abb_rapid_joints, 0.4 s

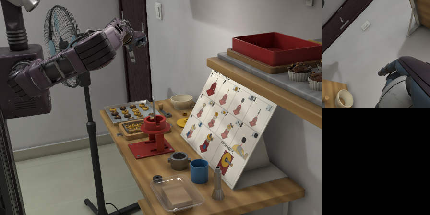R joints 121 45 -100 123 75 -33 41, 461 21 327, 31 34 -89, 50 74 46, 61, tips 13 -11 103, 13 89 104, 5 37 63, -8 33 56, -18 32 51. Torso joints 627. Base. Camera 188 -1428 666, 22 91 -36, 97 -26 -6
MoveAbsJ [121.0,45.3,-100.3,122.6,75.3,-32.7,41.1], vmax, fine, tool0;
g_MoveTo 60.7;
Set_thumb [12.7,-10.6,103.2];
Set_index [12.9,88.8,103.9];
Set_middle [4.7,36.6,62.5];
Set_ring [-8.5,33.5,55.6];
Set_little [-17.8,32.4,50.5];
Set_torso [627.3];
Set_base [0.0,0.0,0.0];

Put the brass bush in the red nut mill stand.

MoveAbsJ [132.1,38.1,-111.4,124.4,90.3,-43.1,59.7], vmax, fine, tool0;
g_MoveTo 60.6;
Set_thumb [12.5,-10.3,103.3];
Set_index [13.8,89.0,104.3];
Set_middle [4.7,36.6,62.4];
Set_ring [-8.5,33.3,56.0];
Set_little [-18.1,32.1,50.9];
Set_torso [626.4];
